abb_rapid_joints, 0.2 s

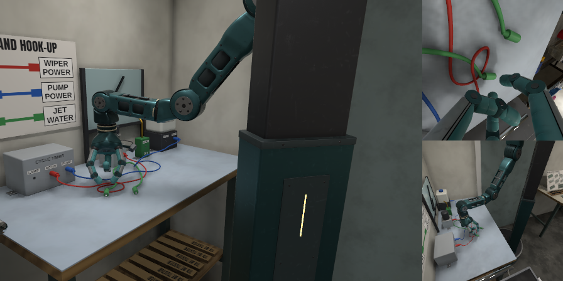R joints -59 29 66 -3 -94 -117, 234 401 43, -60 5 -80, -80 6 60, 32, tips 0 29 106, 19 11 152, -19 11 153. Torso joints 726. Base. Camera -666 398 391, 91 -33 -24, -33 -94 5
MoveAbsJ [-59.0,29.0,66.5,-2.6,-94.2,-116.6], vmax, fine, tool0;
g_MoveTo 32.0;
Set_thumb [0.0,29.4,106.4];
Set_index [19.0,11.0,152.5];
Set_middle [-18.6,10.7,152.6];
Set_torso [726.0];
Set_base [0.0,0.0,0.0];

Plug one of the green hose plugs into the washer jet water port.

MoveAbsJ [-58.9,29.6,61.9,-2.6,-90.1,-116.7], vmax, fine, tool0;
g_MoveTo 31.8;
Set_index [19.1,10.7,152.5];
Set_middle [-18.8,11.2,151.8];
Set_base [0.1,0.0,0.0];
